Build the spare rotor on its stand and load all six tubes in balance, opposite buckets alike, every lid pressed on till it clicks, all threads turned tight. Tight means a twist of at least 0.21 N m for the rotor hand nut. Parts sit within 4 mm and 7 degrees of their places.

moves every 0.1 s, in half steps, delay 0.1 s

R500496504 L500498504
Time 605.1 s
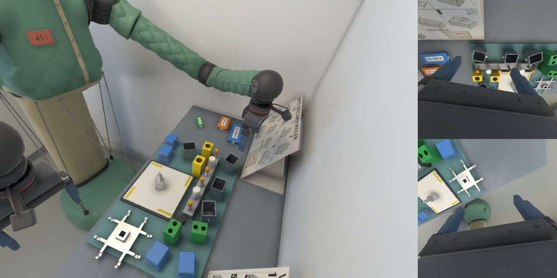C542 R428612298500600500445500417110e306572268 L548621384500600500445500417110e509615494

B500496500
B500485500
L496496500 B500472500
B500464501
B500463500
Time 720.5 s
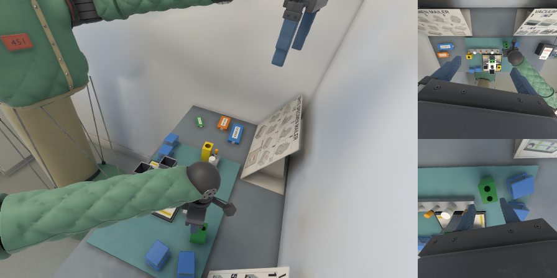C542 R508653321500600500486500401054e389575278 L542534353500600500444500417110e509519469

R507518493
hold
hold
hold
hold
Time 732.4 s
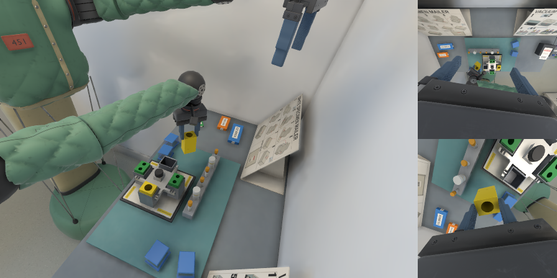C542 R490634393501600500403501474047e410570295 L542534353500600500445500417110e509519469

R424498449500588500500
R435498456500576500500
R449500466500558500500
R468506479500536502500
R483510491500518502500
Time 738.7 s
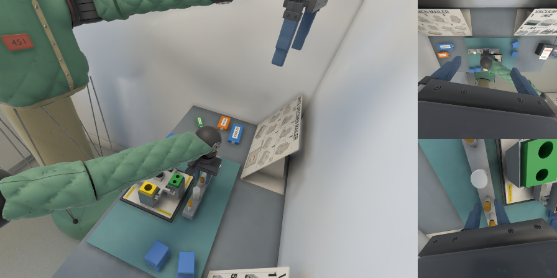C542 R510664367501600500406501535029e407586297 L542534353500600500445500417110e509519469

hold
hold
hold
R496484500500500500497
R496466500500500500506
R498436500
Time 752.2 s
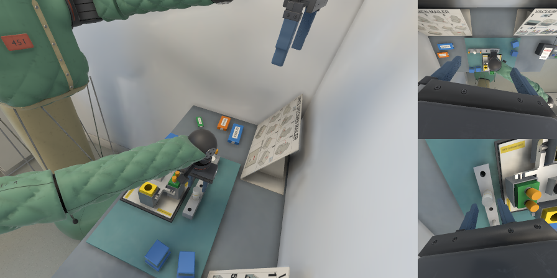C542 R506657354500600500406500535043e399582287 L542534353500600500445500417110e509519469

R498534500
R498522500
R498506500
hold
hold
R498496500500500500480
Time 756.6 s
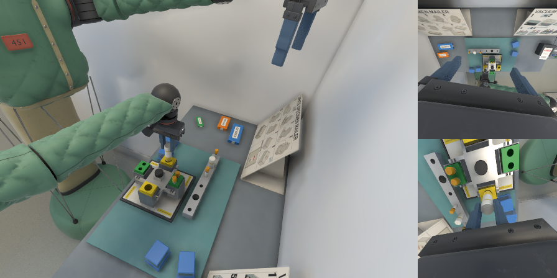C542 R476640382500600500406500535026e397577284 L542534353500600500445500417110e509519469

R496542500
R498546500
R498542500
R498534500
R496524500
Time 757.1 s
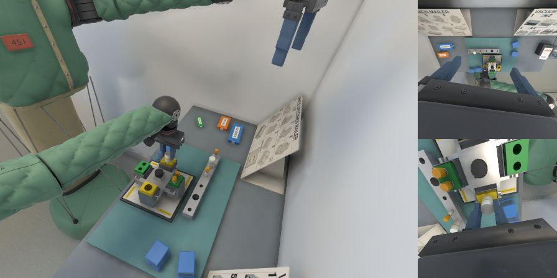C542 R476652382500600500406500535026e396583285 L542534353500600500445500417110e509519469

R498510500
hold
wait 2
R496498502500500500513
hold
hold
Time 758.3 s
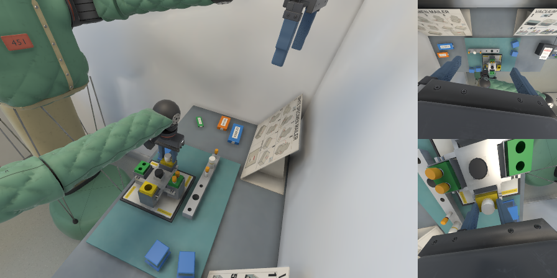C542 R476653382500600500406500535039e396584286 L542534353500600500445500417110e509519469

R498464500
R502456500
R516462497
R536480497
R567492496
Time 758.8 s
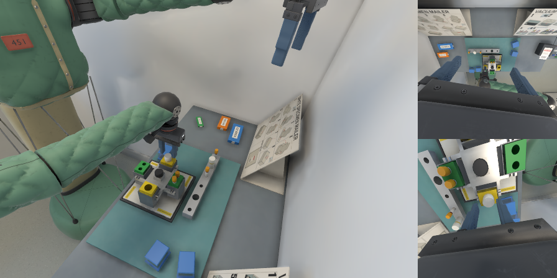C542 R478645382500600500406500535039e399580286 L542534353500600500445500417110e509519469

R593498494
R611498493
R617500492
R605512491
R585534493498500498500
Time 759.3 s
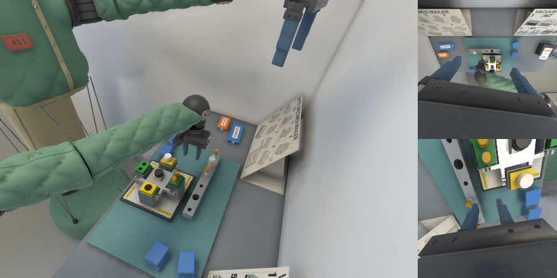C542 R504646381499600500406499535039e411579299 L543534353500600500445500417110e509519469

R557546495
R530542497
R508526497
hold
R498500500
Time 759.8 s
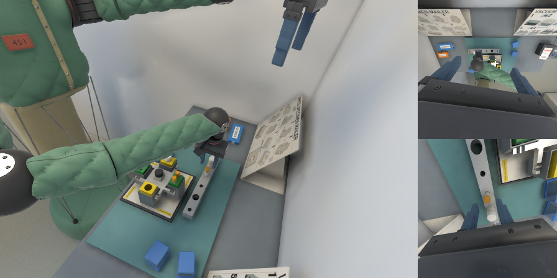C542 R515655380500600500406500535039e415583304 L542534353500600500444500417110e509519469

hold
hold
hold
hold
R498496498
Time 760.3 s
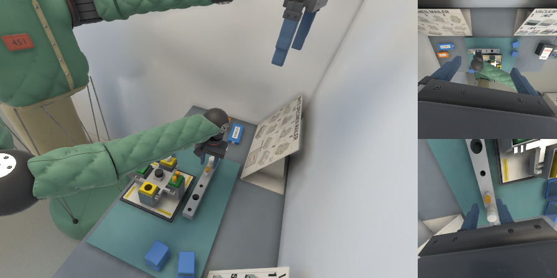C542 R516655380500600500406500535039e415583305 L542534353500600500445500417110e509519469

hold
hold
hold
R496514500500500500491
R494530499
R494540499
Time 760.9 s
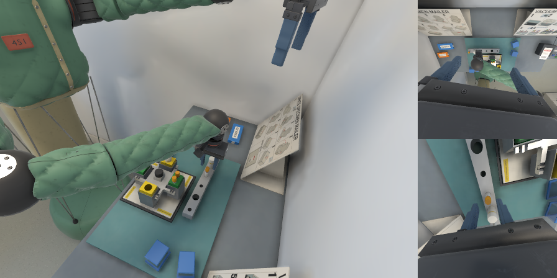C542 R515659380500600500406500535031e415584305 L542534353500600500445500417110e509519469

R496534500
R496522500
hold
hold
R496496500
hold
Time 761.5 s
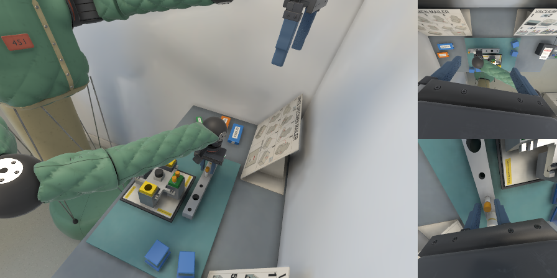C542 R515664380500600500406500535030e415587306 L542534353500600500445500417110e509519469

hold
R498496500500500500480
hold
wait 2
R496494500
R496484500
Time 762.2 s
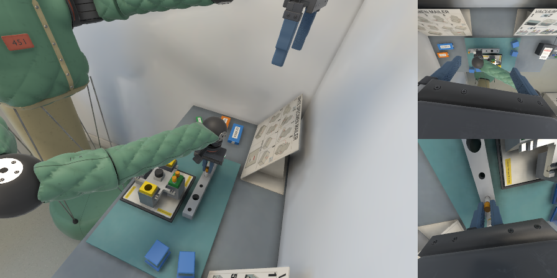C542 R515664380500600500406500535013e415587306 L542534353500600500445500417110e509519469

R496466500500500500497
R498436500500500500506
R494410499
R478390498
R456382498
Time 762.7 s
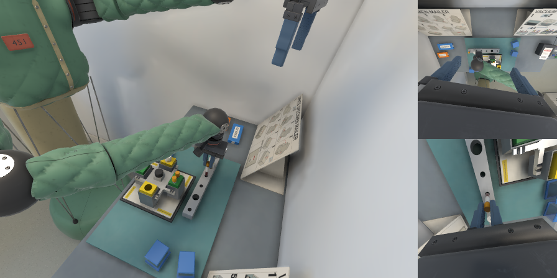C542 R515650380500600500406500535013e414578302 L542534353500600500444500417110e509519469

R426394494
R400414492
R382446490
R376472492
R374490491
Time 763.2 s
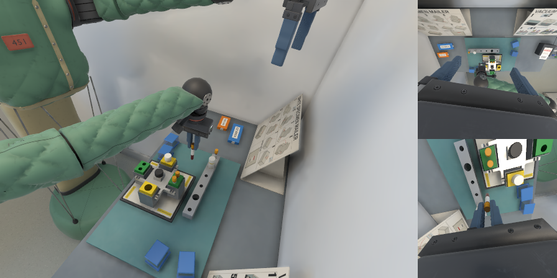C542 R493629378501600499406501535013e402570287 L542533353500600500444500417110e509519469

R376496492
R376500492
R380502492
R396514491
R420526493
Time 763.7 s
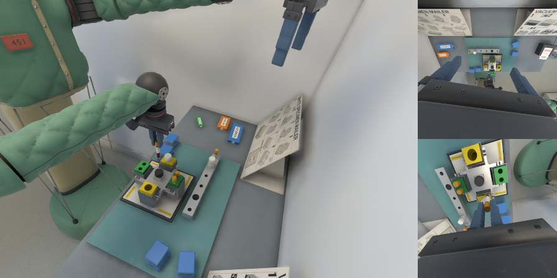C542 R465628376501600499406501535013e389571277 L542534353500600500445500417110e509519469

R450534498
R476532500
R492520499
hold
hold
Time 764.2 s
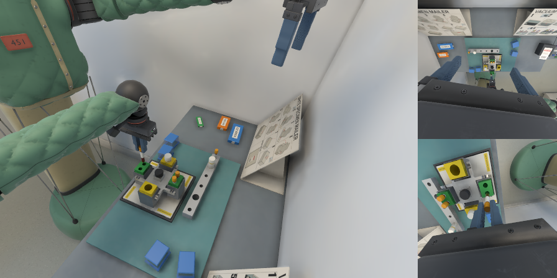C542 R454636375500600500406500535013e382576273 L542534353500600500445500417110e509519469

hold
hold
R498502502
R500508504
R500512504
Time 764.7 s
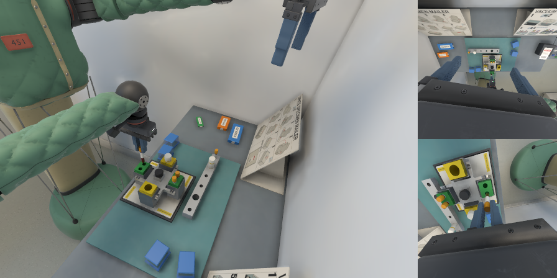C542 R454636375500600500406500535013e382576273 L542534353500600500444500417110e509519469

R500510502
R498514500
R496520500
R496532500
R498542502e501518506
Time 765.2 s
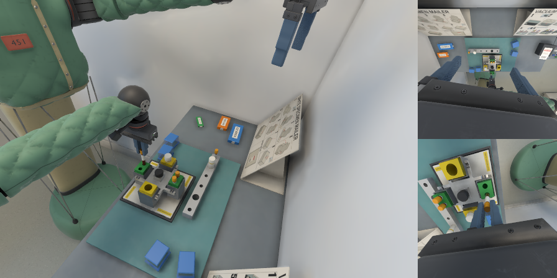C542 R454641375500600500406500535013e382579274 L542534353500600500445500417110e509519469

R498546502e499522506
R498544500
R496536500
R498524500
hold
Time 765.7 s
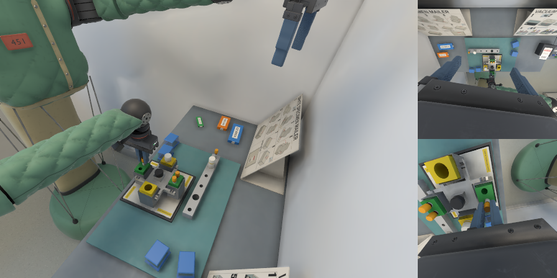C542 R454651375500600500406500535013e381583274 L542534353500600500445500417110e509519469

hold
R496498500
hold
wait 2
R498498502500500500530
hold
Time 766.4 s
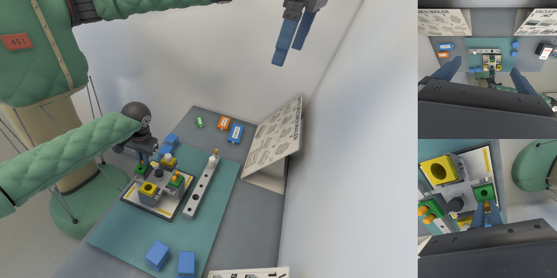C542 R454653375500600500406500535013e381584275 L542534353500600500445500417110e509519469

hold
hold
R498490500
R498476500
R504464502
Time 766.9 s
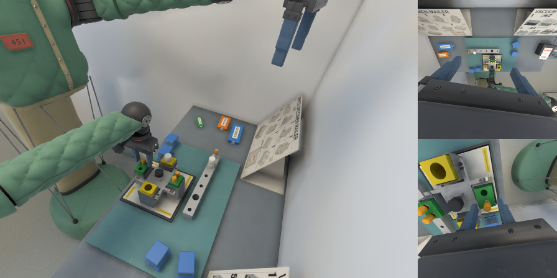C542 R454653375500600500406500535043e381584275 L542534353500600500445500417110e509519469

R516458505
R539464511
R567480518
R590492526
R604498529
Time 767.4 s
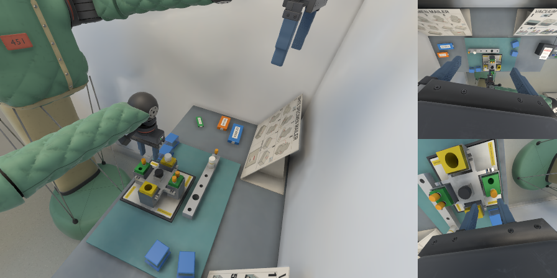C542 R462645377500600500406500535043e387580278 L542533353500600500445500417110e509519469

R608496531
R612496531
R612496531
R610498529
R608498527
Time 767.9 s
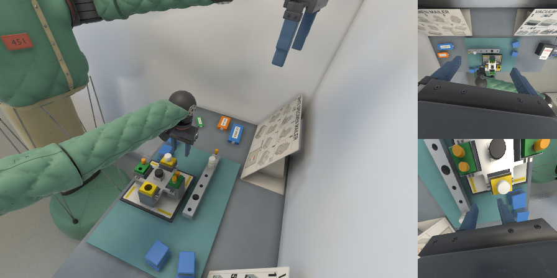C542 R493645386499600500406499535043e409580297 L542534353500600500444500417110e509519469

R608500527
R598514526
R579534521
R553546514
R526542506
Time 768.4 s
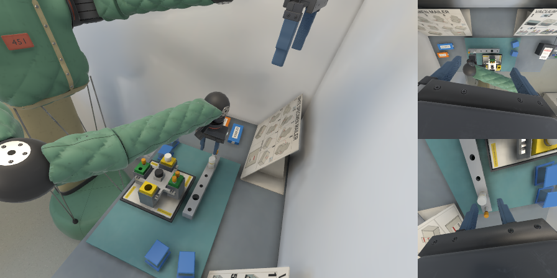C542 R517649392499600500406499535043e420580311 L542534353500600500444500417110e509519469

R508528501
hold
R498500500
R496498500500500498500
hold
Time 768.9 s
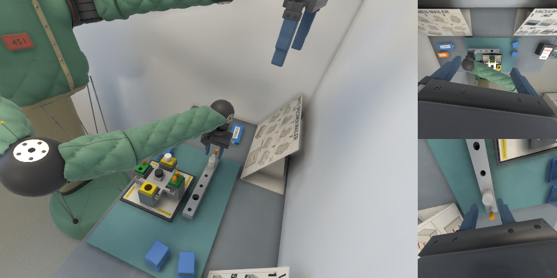C542 R520655393500600500406500535043e422584315 L542534353500600500444500417110e509518469

hold
R496508498
R494518498
R494520498
R496514500
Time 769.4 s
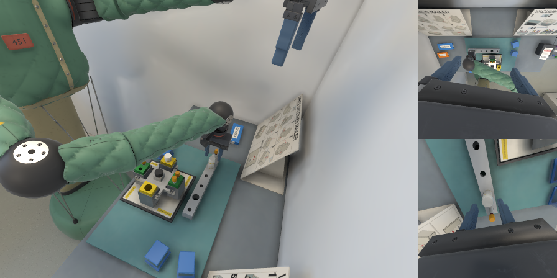C542 R520658393500600500406500535043e422585315 L542534353500600500445500417110e509518469

R496520500
R496528502
R496520502
R498504500
hold
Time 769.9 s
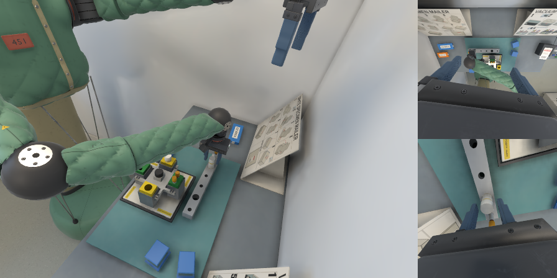C542 R520664393500600500406500535043e421588316 L542534353500600500445500417110e509518469

hold
R496496500500500500480
hold
hold
hold
R498494500
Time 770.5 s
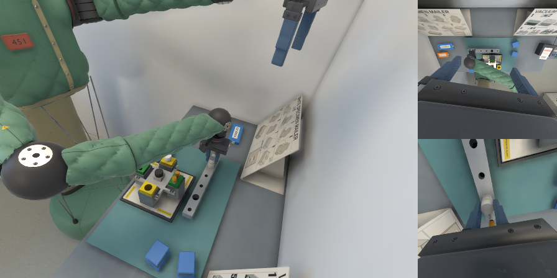C542 R520664393500600500406500535026e421588316 L542534353500600500444500417110e509518469

R498484500
R498466500
R496436500
R494410498
R483390489
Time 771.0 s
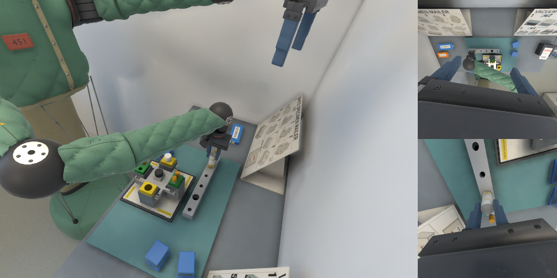C542 R520655393500600500406500535026e422585314 L542534353500600500445500417110e509518469

R466382475
R441396457
R422412443
R409446432
R405472432
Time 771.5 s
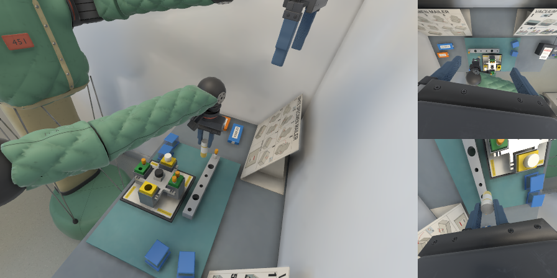C542 R505630382501600500406501534026e411570297 L542534353500600500444500417110e509518469

R404490428
R404496430
R402500428
R402500430
R402500430
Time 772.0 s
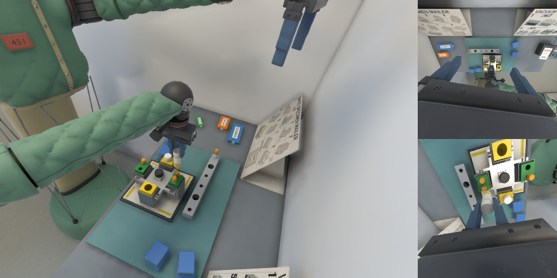C542 R481628363501600500406501535026e389570277 L542534353500600500445500417110e509519469

R407502432
R423512441
R438526455
R464532475
R483530489
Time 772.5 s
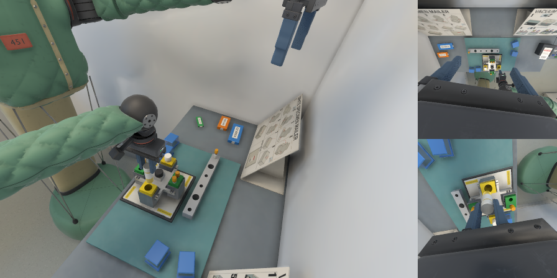C542 R464632351500600500406500534026e372571267 L542533353500600500445500417110e509519469

R496518500
R498506502
hold
hold
hold
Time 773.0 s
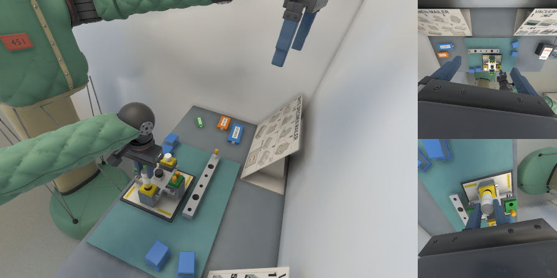C542 R464636350500600500406500535026e369573266 L542534353500600500444500417110e509519469

hold
R498498504
hold
hold
hold
R500502502
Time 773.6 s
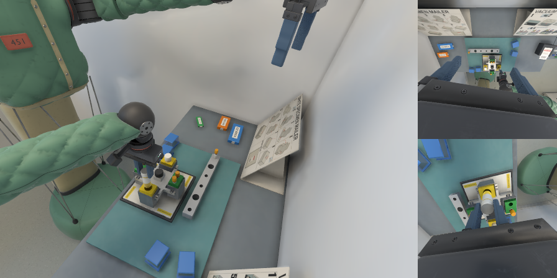C542 R464636350500600500406500535026e370573266 L542534353500600500445500417110e509519469

R500508502
R500510502
R500510502
R498514502
R498520502
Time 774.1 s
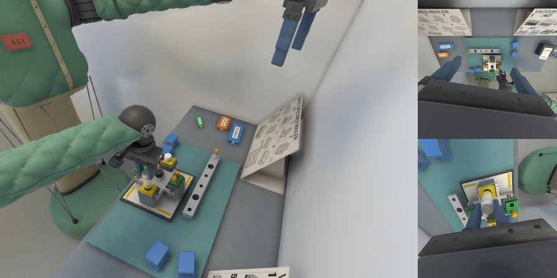C542 R464639350500600500406500535026e370575266 L542534353500600500445500417110e509519469

R498532500
R498540500
R498546500
R498542502
R498534502
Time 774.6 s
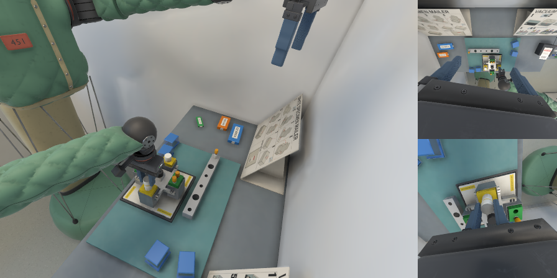C542 R464650350500600500406500535026e370581268 L542534353500600500445500417110e509519469

R498524502
hold
hold
R498498500
hold
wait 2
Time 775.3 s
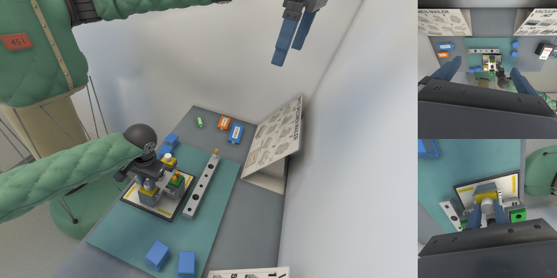C542 R464653350500600500406500535026e369582268 L542534353500600500445500417110e509519469

R498498500498500500513
hold
hold
hold
R498496502
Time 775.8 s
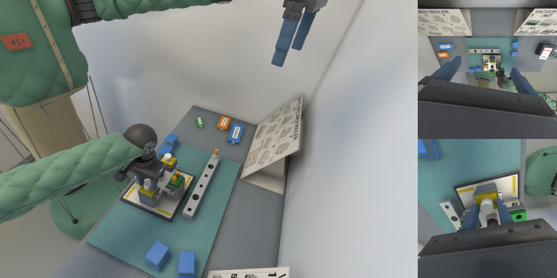C542 R464653350500600499406500535039e370582268 L542534353500600500445500417110e509519469

R498484502
R498472502
R500460502e508480499
R503458506
R518470520
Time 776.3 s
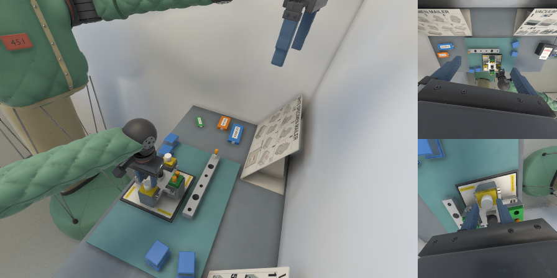C542 R464646351500600499406501535039e371578267 L542534353500600500445500417110e509519469

R537486537
R561496559
R582498575
R593498586
R597496590
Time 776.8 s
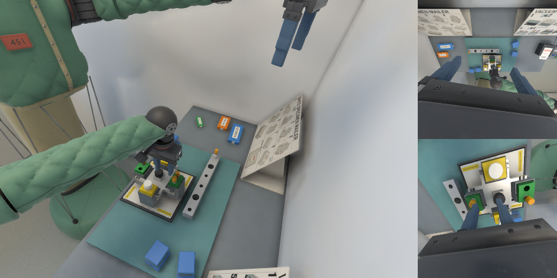C542 R481645366500600499406500535039e390580280 L542534353500600500445500417110e509519469

R595496588
R595496590
R593496588
R595496588
R593498584
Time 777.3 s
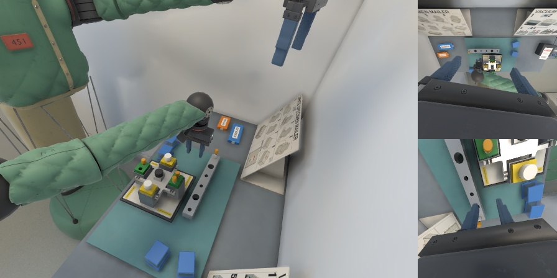C542 R506645389499600499406500535039e414580303 L542534353500600500444500417110e509519469

R591504584
R578522571
R559540557
R535544533
R515536513
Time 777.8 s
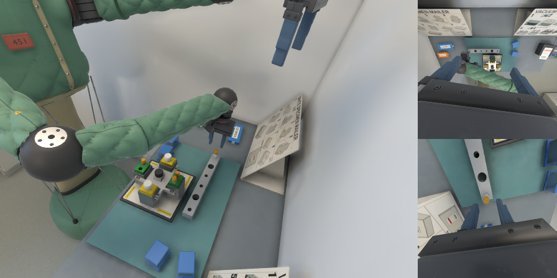C542 R524651405499600499406499535039e427582322 L542534353500600500444500417110e509518469

R502520500
hold
hold
R498498500
R498500500500500500491
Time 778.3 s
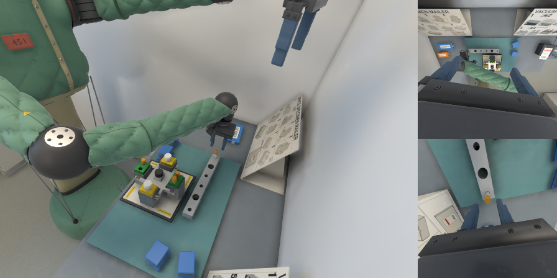C542 R525655406500600499406500535039e428585326 L542534353500600500445500417110e509518469

R496512500
R496528498
R496538498
R496534498
R496520498500500498500
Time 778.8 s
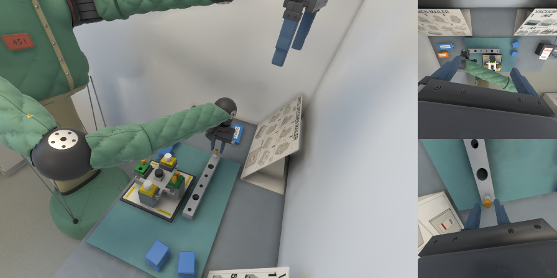C542 R525662406500600499406500535030e428587327 L542534353500600500445500417110e509518469

hold
hold
hold
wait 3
R496496498
hold
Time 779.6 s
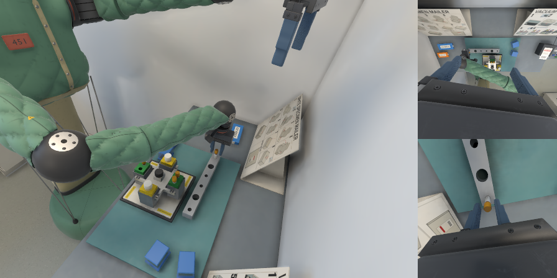C542 R525664406500600499406501535030e427589327 L542534353500600500445500417110e509518469

hold
hold
R498496500500500500480
hold
hold
hold
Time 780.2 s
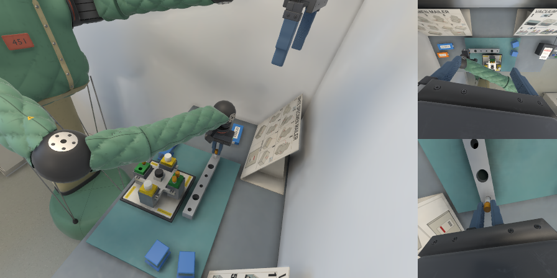C542 R525664406500600499406501535014e427589327 L542534353500600500445500417110e509518469

R498490500
R498478500
R496454500500500500497
R496426500500500500506
R488400497
